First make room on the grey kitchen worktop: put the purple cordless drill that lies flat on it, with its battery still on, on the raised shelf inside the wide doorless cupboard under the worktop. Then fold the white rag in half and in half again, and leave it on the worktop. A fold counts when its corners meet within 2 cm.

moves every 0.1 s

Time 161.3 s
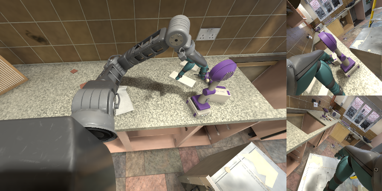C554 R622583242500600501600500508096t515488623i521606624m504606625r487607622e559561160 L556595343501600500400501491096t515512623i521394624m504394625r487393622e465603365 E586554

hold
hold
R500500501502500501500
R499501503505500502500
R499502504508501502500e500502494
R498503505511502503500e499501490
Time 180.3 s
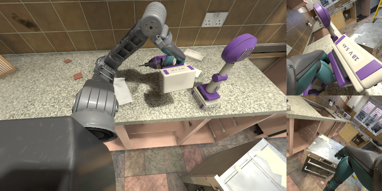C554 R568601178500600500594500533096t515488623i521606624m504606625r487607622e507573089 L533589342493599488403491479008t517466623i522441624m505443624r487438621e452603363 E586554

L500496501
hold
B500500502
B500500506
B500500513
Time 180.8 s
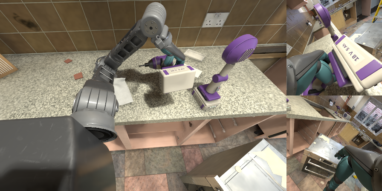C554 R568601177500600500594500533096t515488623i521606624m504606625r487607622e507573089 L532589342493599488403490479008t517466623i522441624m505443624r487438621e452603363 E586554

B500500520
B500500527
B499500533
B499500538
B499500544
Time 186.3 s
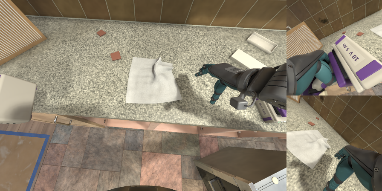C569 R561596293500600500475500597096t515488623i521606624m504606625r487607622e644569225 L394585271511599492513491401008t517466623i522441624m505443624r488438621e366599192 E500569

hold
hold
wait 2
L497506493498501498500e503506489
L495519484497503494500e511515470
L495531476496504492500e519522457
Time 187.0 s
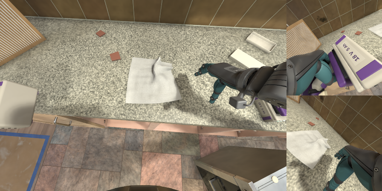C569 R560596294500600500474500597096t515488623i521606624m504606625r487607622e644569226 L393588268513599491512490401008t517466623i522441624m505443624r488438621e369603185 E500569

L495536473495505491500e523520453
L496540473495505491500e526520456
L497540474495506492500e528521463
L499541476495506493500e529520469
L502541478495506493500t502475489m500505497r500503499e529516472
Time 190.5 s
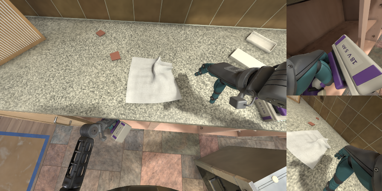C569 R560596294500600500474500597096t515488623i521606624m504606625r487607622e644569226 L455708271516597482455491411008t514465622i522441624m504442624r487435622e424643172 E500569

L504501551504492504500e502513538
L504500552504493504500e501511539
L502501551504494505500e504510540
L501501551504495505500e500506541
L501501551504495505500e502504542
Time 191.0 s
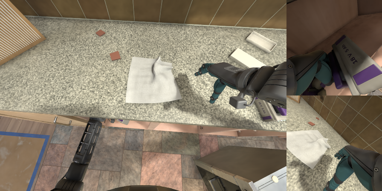C569 R560596294501600500474500597096t515488623i521606624m504606625r487607622e644569226 L456711299511599489467494406008t514465622i522441624m504442624r487435622e425649195 E500569

L499500551505496506500e501501543
L499500552505497506500e500499543
L497501550505498506500e504497542
L497507543505499505500e506496537
L498513533504499504500e500494532
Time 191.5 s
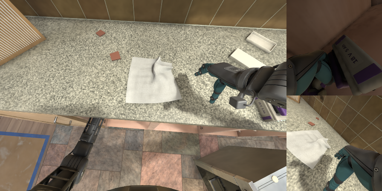C569 R560596294500600500474500597096t515488623i521606624m504606625r487607622e644569226 L455716324502600498472498404008t515465622i522441624m504442624r487436621e426648217 E500569

L498515519e499495522
L498512509e502498511
L499510503e503499505
L500509502e503500504
L500503503e502500502
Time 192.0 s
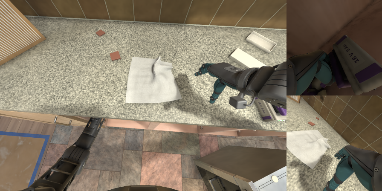C569 R560596294500600500474500597096t515488623i521606624m504606625r487607622e644569226 L454725329501600499473500404008t515465622i522441624m504443624r487437621e427646225 E500569

L499497502500500501500
Lr500502500
hold
L499500501501500500500t502482493i499511496m500504499
Lt501494498i499504499m500501500r500501499
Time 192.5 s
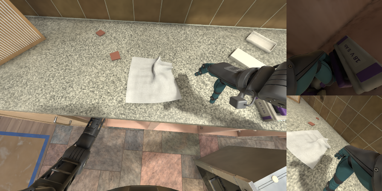C569 R560596294500600500474500597096t515488623i521606624m504606625r487607622e644569226 L454726330500600500473500404007t516464622i522441624m504443623r487437621e428647225 E500569

L500498501t500501500i500499500m500499500r500499500
Lt500503500i500498500m500497500r500496500
Lt500504500i500496500m500495500r500495500
Lt500519501i500483500m500480500r500487500
Lt500530501i500474500m500472499r500470499
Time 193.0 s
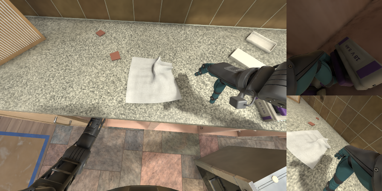C569 R560596294500600500474500597096t515488623i521606624m504606625r487607622e644569226 L454726330500600500473500404018t515469622i522434625m504438625r487433621e428647225 E500569

Lt500524501i499469498m500473498r501471498
Li499482499m500478498r501483498
Li499497500m500494500r500499500
Li500506501m500502501r500505501
Li500506501m500505502
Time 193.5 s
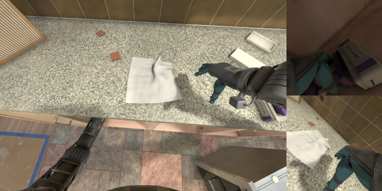C569 R560596294500600500474500597096t515488623i521606624m504606625r487607622e644569226 L454725330500600501473501404074t515496624i521407625m504407624r488407621e428647224 E500569

hold
Lm500501501
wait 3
Lt500500501
hold
hold
L500498500
L499491498503500499500
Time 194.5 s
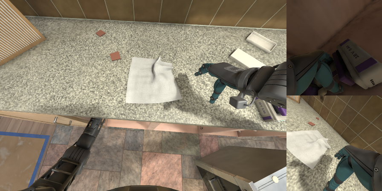C569 R560596294500600500474500597096t515488623i521606624m504606625r487607622e644569226 L454725330500600500473500404072t515496625i521410625m504409625r488408621e427647224 E500569

L499482496506500498500
L498474493508500497500
L498470491509501497500
L498470479511503496500
L499473464511505496500
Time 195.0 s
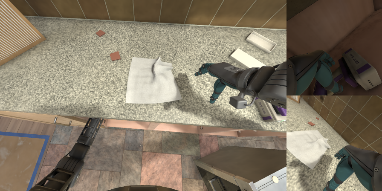C569 R560596294500600500474500597096t515488623i521606624m504606625r487607622e644569226 L454712325505599516471517406072t515496625i521410625m504409625r488408621e421648210 E500569

L499482452509507496500
L500490449507509496500
L500493449505509496500
L500494448504510495500
L500496447503510494500
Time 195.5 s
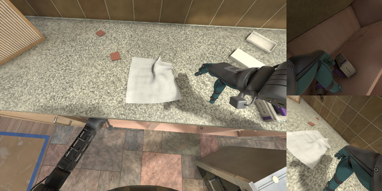C569 R560596294500600500474500597096t515488623i521606624m504606625r487607622e644569226 L455705299515595527459531414072t515496625i521410625m504409625r488408621e402639187 E500569

L499496448502510495500
L499497449501511494500
L499498449501511494500
L498498449500511494500
L500499449498512494500
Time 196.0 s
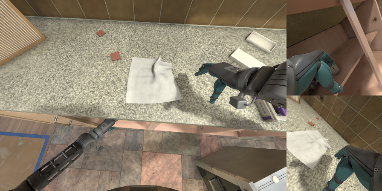C569 R560596294500600500474500597096t515488623i521606624m504606625r487607622e644569226 L455703271530592526446539425072t515496625i521410625m504409625r488408621e379618184 E500569

L499500450497512494500
L498500453497512494500
L499501459496511494500
L499502470496508496500
L500501484498505498500
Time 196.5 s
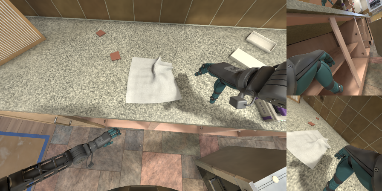C569 R560596294500600500474500597096t515488623i521606624m504606625r487607622e644569226 L456703249543589514437541434072t515496625i521410625m504409626r488408621e368604195 E500569

hold
hold
hold
hold
hold
L501500500
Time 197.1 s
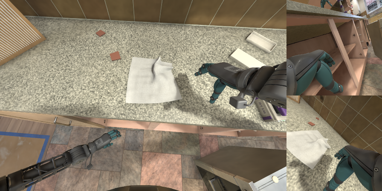C569 R560596294500600500474500597096t515488623i521606624m504606625r487607622e644569226 L456703246544589512435541436072t515496625i521410625m504409626r488408621e368603196 E500569

hold
L501500499
hold
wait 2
R500499500 L500499500
R500496500e500496500 L500496500e500496501
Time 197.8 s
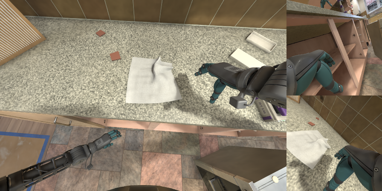C569 R560596294500600500474500597096t515488623i521606624m504606625r487607622e644569226 L456703246544589512435541436072t515496625i521410625m504409626r488408621e368603196 E500569

R500492500e500491500 L500492500e500492501
R500488500e500487500 L500488501e501488500
R500484500e500484500 L500485500e501484500
R500481500e500480500 L500481500e500480500
R500478500e500478500 L500477500e499478500
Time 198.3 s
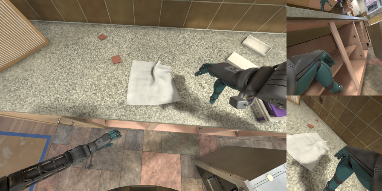C569 R560596294500600500474500597096t515488623i521606624m504606625r487607622e644569226 L456703246544589512435541436072t515496625i521410625m504409625r488408621e368604196 E500569

R500474500e500478502 L500473500e498475499
R500474500e500479502 L500475500e499476499
R500477500e500478501 L500477500e500478500
R500479500e500478500 L501479500e500479500
R500479500e500479500 L500479500e500479500
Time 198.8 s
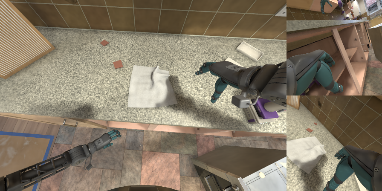C569 R560594294500600500474500597096t515488623i521606624m504606625r487607622e644568226 L456701246544589512435541436072t515496625i521410625m504409626r488408621e367602196 E500569

R500479500e500479500 L500479500e500479500
R500479500e500479500 L500479500e500479500
R500480500e500479500 L500480500e500480500
R500481500e500480500 L500481500e500480500
R500479500e500480500 L500479500e500479500
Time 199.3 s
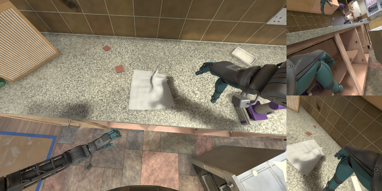C569 R560595294500600500474500597096t515488623i521606624m504606625r487607622e644568226 L456701246544589512435541436072t515496625i521410625m504409626r488408621e368602196 E500569

R500479500e500479500 L500479500e500479500
R500479500e500479500 L500479500e500479500
R500479500e500479500 L500480500e500480500
R500480500e500480500 L500480500e500480500
R500481500e500480500 L500481500e500481500
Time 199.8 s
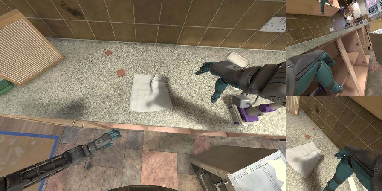C569 R560594294500600500474500597096t515488623i521606624m504606625r487607622e644568226 L456701246544589512435541436072t515496625i521410625m504409626r488408621e367602196 E500569

R500482500e500481500 L500481500e500481500
R500480500e500481500 L500480500e500480500
R500479500e500480501 L500479500e500479500
R500479500e500479500 L500479500e500479500
R500480500e500479500 L500480500e500480500
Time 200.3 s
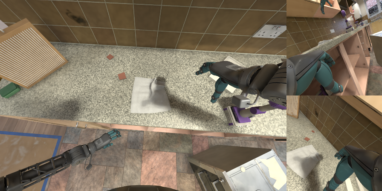C569 R560594294500600500474500597096t515488623i521606624m504606625r487607622e644567226 L456701246544589512435541436072t515496625i521410625m504409626r488408621e367601196 E500569

R500480500e500480500 L500480500e500480500
R500481500e500480500 L500481500e500481500
R500481500e500481500 L500481500e500481500
R500481500e500481500 L500481500e500481500
R500481500e500480500 L500481500e500480500
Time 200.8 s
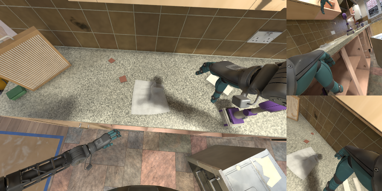C569 R560594294500600500474500597096t515488623i521606624m504606625r487607622e644568226 L456701246544589512435541436072t515496625i521410625m504409626r488408621e367602196 E500569

R500480500e500479500 L500480500e500480500
R500481500e500480500 L500481500e500481500
R500484500e500482500 L500484500e501483500
R500488500e500483499 L500488500e502486501
R500492500e500489499 L500493500e502492501
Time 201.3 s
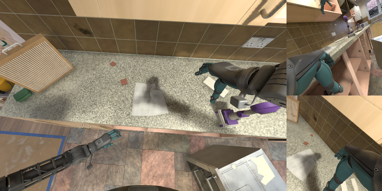C569 R560596294500600500474500597096t515488623i521606624m504606625r487607622e644569226 L456703246544589512435541436072t515496625i521410625m504409626r488408621e368603196 E500569

Re500496500 L500497500
hold
hold
hold
R497508507499501499500t500510501i500490501m500489500r500489500 L501488506495501501500t500491500i500511500m500511500r500511500
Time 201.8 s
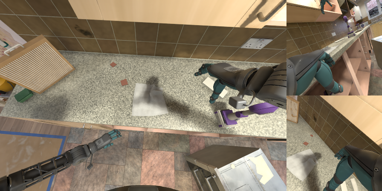C569 R560597294501600500475500597096t515488623i521605624m504606625r487606622e644569226 L456703246544589511435540435071t515496625i521410625m504410626r488409621e368604196 E500569

R494517514498502499500t500512501i500488501m500488500r500488500 L502477513491502502500t500490500i500512500m500512500r500513500
R493521513498503500500t500513501i500487500m500488500r500489500 L502474519491501503500t500490500i500512500m500512500r500512500
R495523507498502500500t500512500i500489500m500488500r500488500 L505477517492500503500t500498500i500505500r500505500
R495523505499502499500t500512500i500488500m500488500r500488500 L507479517492500503500t500498500r500503500
R493527505499502499500t500512500i500487500m500488500r500488500 L509479522492498505500t500498500i500501500
